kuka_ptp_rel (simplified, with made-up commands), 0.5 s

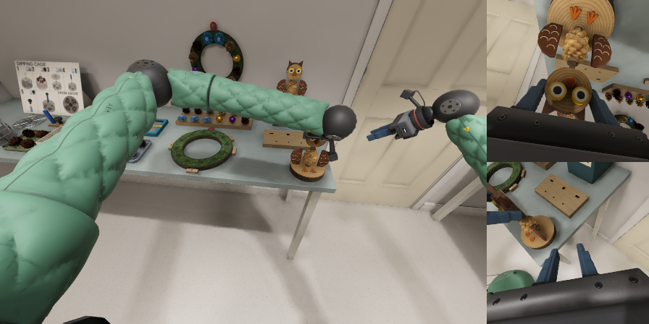R joints 37 54 -19 108 -97 80 -23, 789 -368 186, 38 55 -74, 82 -57 0, 32. L joints 94 13 -99 107 -134 86 -81, 769 -171 173, 71 -1 -71, 1 100 0, 74. Torso joints 641. Base. Camera 147 7 586, 73 11 -67, 15 -99 -1

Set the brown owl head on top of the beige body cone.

L: PTP_REL {A1 -0.95, A2 -0.19, A3 -0.97, A4 -0.29, A5 -1.22, A6 -0.59, A7 0.66}
L: GRIP(58.3)
